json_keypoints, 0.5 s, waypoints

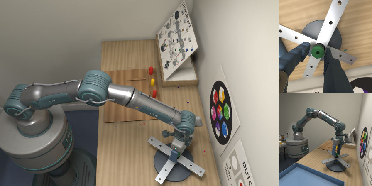R 733 -138 115, 0 0 -100, 47 88 0, 46. Base. Camera 547 -657 1260, 0 60 -80, 100 0 0
{"arm": {"points": [732.6, -137.8, 235.2, 717.2, -166.8, 115.1, 748.4, -108.5, 115.3]}, "base": [0.0, 0.0, 0.000]}

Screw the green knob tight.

{"arm": {"points": [709.5, -139.3, 235.3, 728.6, -165.8, 115.2, 690.4, -111.9, 115.4]}}
